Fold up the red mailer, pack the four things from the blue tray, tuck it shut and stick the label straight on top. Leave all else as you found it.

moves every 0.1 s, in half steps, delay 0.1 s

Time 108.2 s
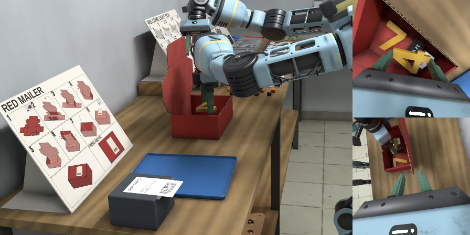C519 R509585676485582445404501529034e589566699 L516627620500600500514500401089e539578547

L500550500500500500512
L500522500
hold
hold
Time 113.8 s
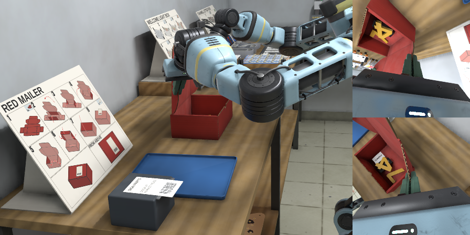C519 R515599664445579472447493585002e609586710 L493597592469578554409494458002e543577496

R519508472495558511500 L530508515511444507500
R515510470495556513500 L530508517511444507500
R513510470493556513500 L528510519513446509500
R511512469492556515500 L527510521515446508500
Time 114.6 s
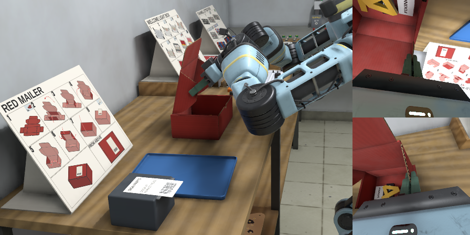C519 R520602652425561525531499595002e604602694 L504601599424561523472501404002e543591513

R512530479496530535500 L521528512521472528500
R519540488507510545500e551544504 L524540501519492542500e528544483
R524548497518492548500e572534534 L521546492512510551500e531534450
R523548503525482543500e575520542 L517544488504518552500e531526440
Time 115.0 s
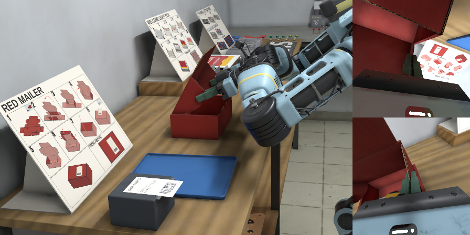C519 R524609649412532536539506592002e613610692 L509608599408532521480507402002e549600512

R514534502519484528500 L511532491500516536500e523514457
R506518499509492511500 L506516497
hold
L502502502500502498500
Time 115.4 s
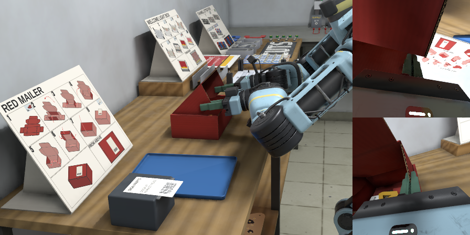C519 R526613650407516532533502594002e619612696 L510612598405516527473503404002e552602507

R500504498498498498522
R502502498
R504498500
R510492499497500490500
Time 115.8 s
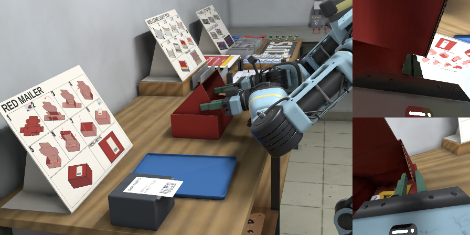C519 R526613649406517531532502595024e620612696 L510612598405517527473503404002e552602506

R520488496493498477500
R525482493490498467500
R527482491490498465500
R527484491490498465500e469484495
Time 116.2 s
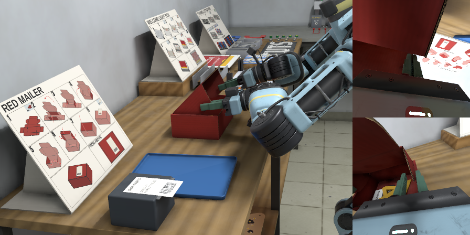C519 R531610648412538528532502595024e617610696 L510612598405517527473503404002e552602506

R527484493490498465500
R524470519500486468500
R518452554515470470540
R514438571525456469540
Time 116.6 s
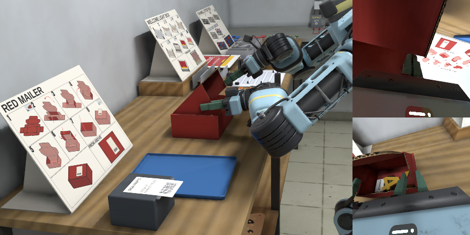C519 R536603652421558520521495598034e614602702 L510612598405516527473503404002e552602506

R511432565528444465536
R500426536528440463500
R487418506528440463500
R476416481530440462500
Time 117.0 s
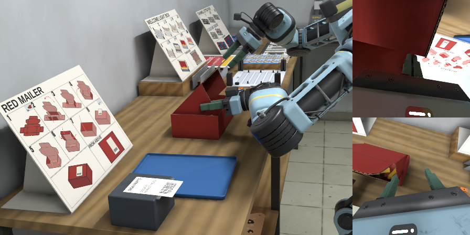C519 R536587661435576503476476594070e612582713 L510612598405516527473503404002e552602507

R470420465532440460500
R464444448530440460500e410396452
R456476431530438462500e424382448
R453506425530440462500e428396432
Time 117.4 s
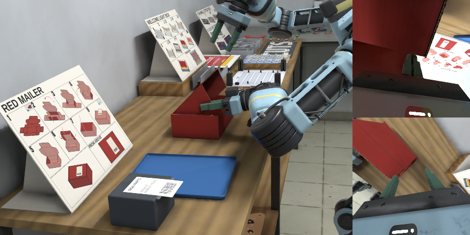C519 R528575650460592497430472566070e593560704 L510612598405516527473503404002e552602507

R453526425530442462500e430422411
R449540421525450469500e434452399
R444542416516464478500e442476392
R472548433509480489500
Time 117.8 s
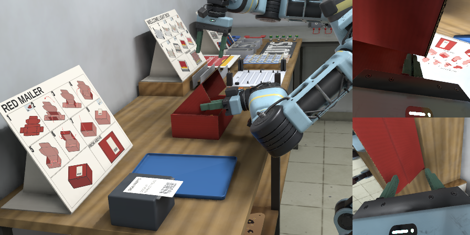C519 R517581633484599504407483532070e579548683 L510612598405516527473503404002e552602507

R512550462504492498500
R533554486
R530560495500500504489
R516566496501500508500
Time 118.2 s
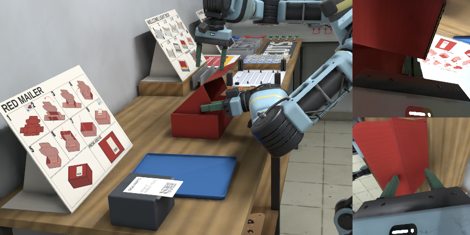C519 R521591628484599505406483528067e578553682 L510613598405516528472502404003e552602506

R498568500503502512466
R481560506507502523500
R467552512508502537500
R473534509508500531500
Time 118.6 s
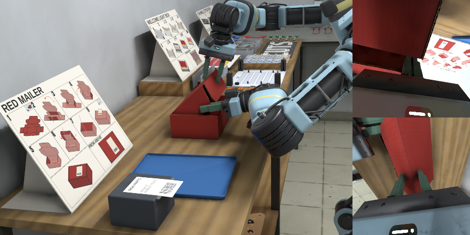C519 R518599628465593510411464526036e580558685 L509613597405517525475501403003e552602507

hold
R489528505500502504500
hold
R493524507500504502497
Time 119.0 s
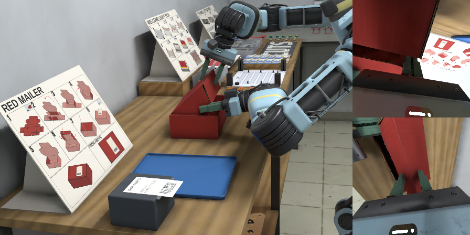C519 R517600628463592511411461525036e580559686 L509613597405517525475501403003e552602507

hold
L508492503506504499513
L512494501506496499500
L522496496504492496500
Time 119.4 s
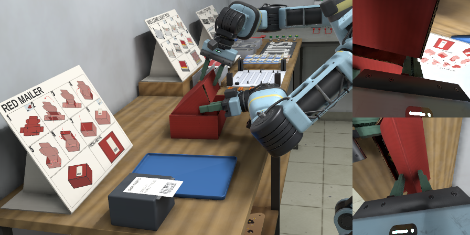C519 R517600629462592512412461526038e580559686 L510614596404518522478501402015e552603508

L532496496500496484500
R496518500498502500500 L540492494499500472500
R496514500498502500495 L538482494496502462500
R496514500 L536472496493502457500e479482514
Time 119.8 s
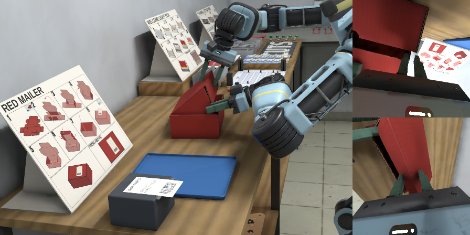C519 R517601629463592511411461525038e580559686 L517612595410540519480503402016e552604509

Re500504502 L530460497491502459500
R496526502501504506500 L521456490492504461500
R502542502502506518500 L513458470494504464500
R510558503505506526500 L506464449496502468500
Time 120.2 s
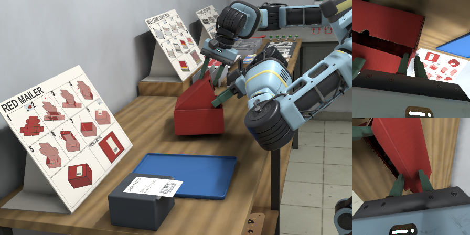C519 R517599628455588512415453524039e581558687 L521607593425564517479502402019e548599512

R517574508507506525500 L501466436495498470500
R515562508507504527500 L497476440495498474500
R512542501504502532500 L498490468496500484500
R512536499503502528500
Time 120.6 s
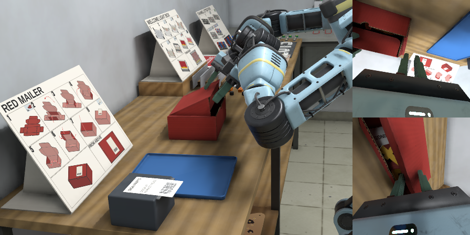C519 R520611628436575518428434522035e583566690 L521602582437576515479503402016e547595505

R508522499
R502508500498500504500
hold
hold
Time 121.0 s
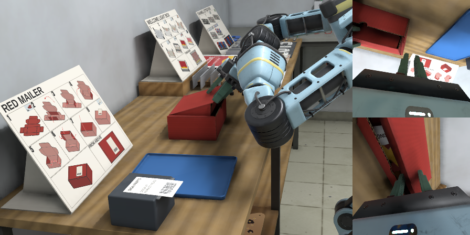C519 R521613628431570519433429521035e584568690 L521602582437577515480502402016e547595505

R504498496495498474503 L466500449484510522514e511472436
R507494489492494451506 L430500399466520542500e528452376
R508486483489492441500 L418496376461524551500e548444354
R510488483487492439503 L420498378461526551500e565442364
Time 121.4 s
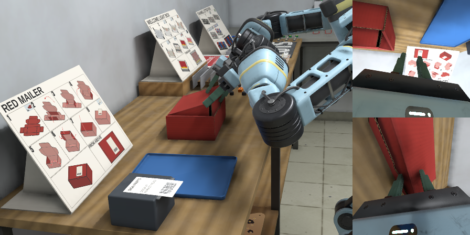C519 R522612626459591511412457522045e582564688 L507602562419558509470473408030e553587485

R511490491485496441500 L426496380460526553500
R511494495485498441505 L432496379460524553500
R518510496487500439500 L443500374462524553500
R519522494488500443500 L457502372461526549500
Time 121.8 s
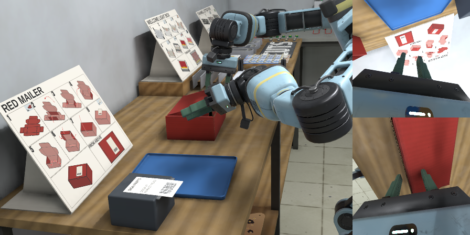C519 R525611625496600501403496523051e578563681 L494601538405530512472441425030e571574460

R516530496492500463500 L475512370455528529500
R508530497496500480500 L491520368451526512500
R504528500499500488500 L505524369450524504500
R504526500499500492500 L515528369452524501500
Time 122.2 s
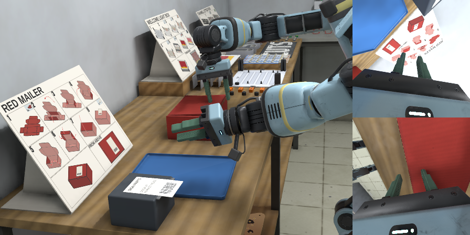C519 R527617624516599496404517523051e577567676 L491604510405522522470415456030e588554448

R504518500500500496500 L518528375454524501500e555432486
L521526383456522501500e549452490
R502510502 L522526389458520503500
L522526395458520503500
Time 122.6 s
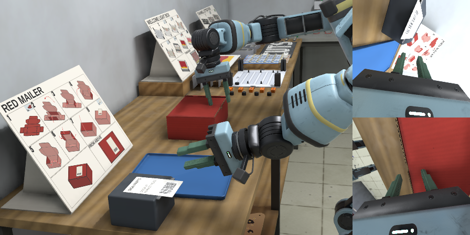C519 R527618624517598496404518523050e577568675 L495610484409530528467406492030e598543446

L520522407464518500500e510470503
L512514446478512500500e498478504
hold
L498498502500500500500
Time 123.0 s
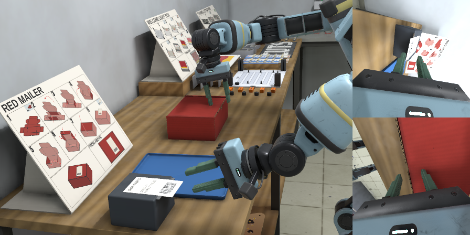C519 R527618624517598496404517523050e577568675 L498613471411534531468406512030e600539446

hold
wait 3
L498500502
hold
L498500502
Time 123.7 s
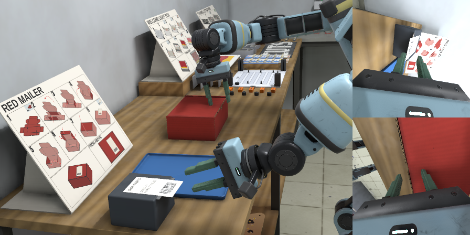C519 R527618624517598496404517522050e577568675 L498613472411535530467406511030e600539446

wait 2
R502504502500500498478
R497476508498502498500e501482508
R488446521494502503500 L496500502
R472440541483504512500 L479508506
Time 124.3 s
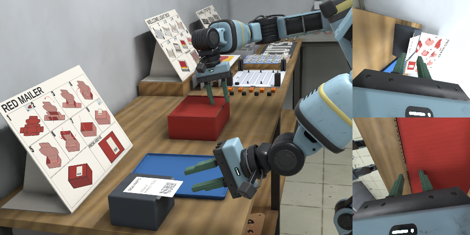C519 R526615625517598495404518523028e577564677 L498613472411535531467406511030e599539446

R460460557472506517500 L459518513
R452476570468508522500 L447522516
R450480570468508522500 L449518516500500500470
R452480570468508522500 L471512507
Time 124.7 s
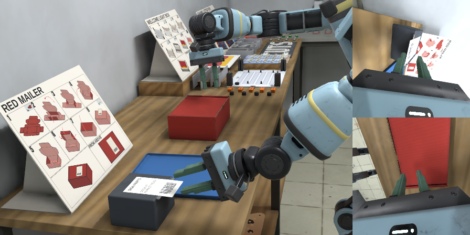C519 R518606638503597475403509525028e583565690 L489616475411534531467406511029e594547447

R453482566470506521500 L488502501
R471490544481504514500 L498502500
R490498515
hold
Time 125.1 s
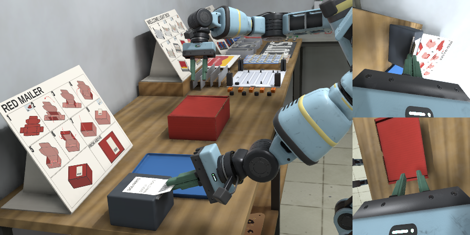C519 R511603650490591459404502527028e588568696 L487617475411534531468406511000e593548447

hold
hold
hold
L510450497500500502500
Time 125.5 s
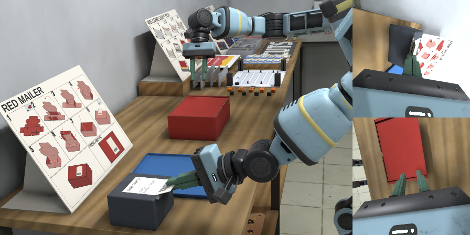C519 R511603649490591459404502527028e588568696 L487617475411534531468406511000e593548447

L520400498500500504500
L527380521503500510500
L522400552506500513500
L509438583506500515500
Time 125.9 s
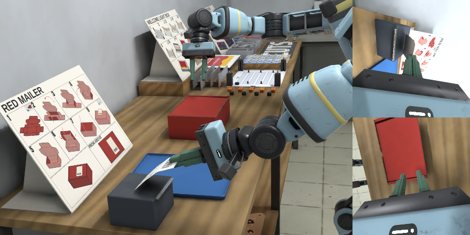C519 R511603649490591459404502527028e588568696 L491595480409527531474404509000e602536446

L503476602506498515500
L503494614504498516500e454524505
L504496622504498516500
L504496626506500515500
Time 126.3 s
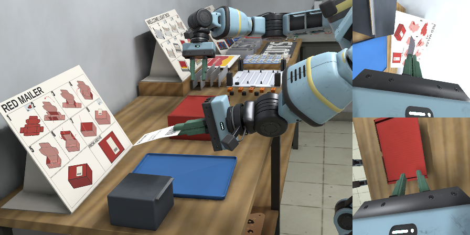C519 R510603649490591459404502527028e588568696 L492592500406517531484401506000e594541447

L502494627506500517500
L502496627503498510500
L504500626500498498500
L504500628497500490500
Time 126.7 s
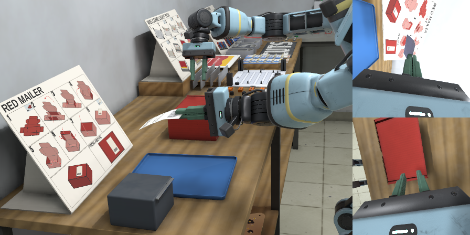C519 R511604649490591460404502527028e588568696 L493591531405510530491400502000e582564451

L506502628494500487500e427606565
L514502625494500483500
L522504626494500483500
L530504625494500483500
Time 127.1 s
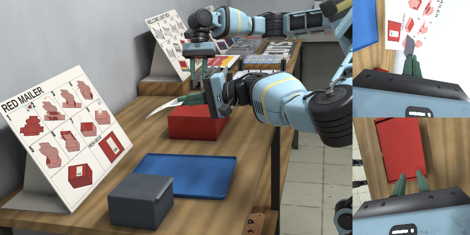C519 R510603649490591460404502527028e588568696 L495592555406520529480402505000e566585468

L534502623494500483500e425562623
L536502621494498485500e432550632
L536502621496498486500e443540639
L538500623499500490500e457532640
